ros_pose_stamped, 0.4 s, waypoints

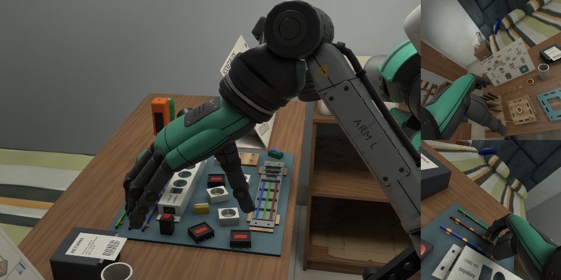R 642 -368 64, 4 0 -100, 98 -21 4, 13, tips 15 33 125, 24 61 125, 6 61 125, -10 40 66, -22 39 59. L 497 299 462, 1 0 -100, -100 0 -1, 96, tips 15 12 123, 21 -106 124, 4 -106 125, -13 -107 122, -28 -104 102. Base. Camera 473 758 775, 1 -89 -45, -100 1 -3
right_pose: {position: {x: 0.6423, y: -0.3676, z: 0.0640}, orientation: {x: 0.779, y: 0.626, z: 0.016, w: 0.015}}
right_gripper: {position: 0.0127}
right_thumb: {thumb_x: 0.0151, thumb_y: 0.0329, thumb_z: 0.1246}
right_index: {index_x: 0.0237, index_y: 0.0606, index_z: 0.1249}
right_middle: {middle_x: 0.0060, middle_y: 0.0606, middle_z: 0.1251}
right_ring: {ring_x: -0.0098, ring_y: 0.0401, ring_z: 0.0661}
right_little: {little_x: -0.0217, little_y: 0.0392, little_z: 0.0595}
left_pose: {position: {x: 0.4970, y: 0.2990, z: 0.4619}, orientation: {x: -0.708, y: 0.707, z: -0.003, w: 0.000}}
left_gripper: {position: 0.0960}
left_thumb: {thumb_x: 0.0151, thumb_y: 0.0120, thumb_z: 0.1231}
left_index: {index_x: 0.0211, index_y: -0.1057, index_z: 0.1242}
left_middle: {middle_x: 0.0040, middle_y: -0.1062, middle_z: 0.1253}
left_ring: {ring_x: -0.0125, ring_y: -0.1069, ring_z: 0.1216}
left_little: {little_x: -0.0281, little_y: -0.1044, little_z: 0.1022}
base: {forward: 0.0000, left: 0.0000, turn_left: 0.000}

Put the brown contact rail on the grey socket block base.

right_pose: {position: {x: 0.6654, y: -0.3623, z: 0.0447}, orientation: {x: 0.781, y: 0.624, z: 0.020, w: 0.023}}
right_gripper: {position: 0.0132}
right_thumb: {thumb_x: 0.0151, thumb_y: 0.0332, thumb_z: 0.1245}
right_index: {index_x: 0.0236, index_y: 0.0609, index_z: 0.1258}
right_middle: {middle_x: 0.0060, middle_y: 0.0605, middle_z: 0.1256}
right_ring: {ring_x: -0.0098, ring_y: 0.0402, ring_z: 0.0660}
right_little: {little_x: -0.0215, little_y: 0.0392, little_z: 0.0594}
left_pose: {position: {x: 0.4963, y: 0.2988, z: 0.4621}, orientation: {x: -0.708, y: 0.707, z: 0.000, w: 0.000}}
base: {forward: -0.0001, left: 0.0000, turn_left: 0.000}
